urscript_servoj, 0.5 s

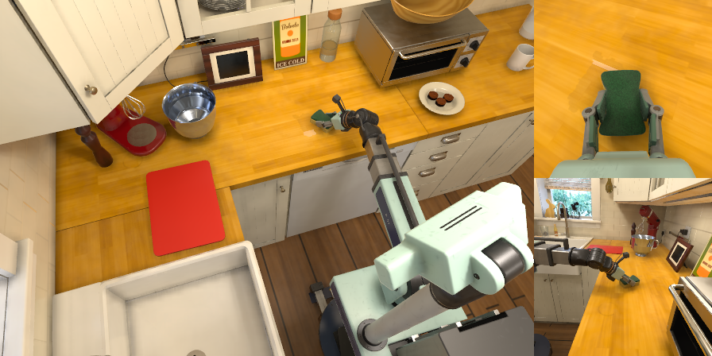R joints 7 91 60 60 -145 52 -48, 778 16 939, 67 38 -64, 49 -87 0, 50. Torso joints 585. Base. Camera -110 504 2097, 50 -13 -86, -27 -96 -1
servoj([0.1211, 1.5865, 0.060, 0.060, -2.5273, 0.9161, -0.8428])
rq_move(123)
set_torso([0.585])
set_base([0.000, 0.000, 0.0000])

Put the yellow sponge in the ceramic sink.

servoj([0.2073, 1.6450, 0.089, 0.089, -2.5055, 1.0115, -0.8853])
rq_move(128)
set_base([0.000, 0.000, -0.0001])
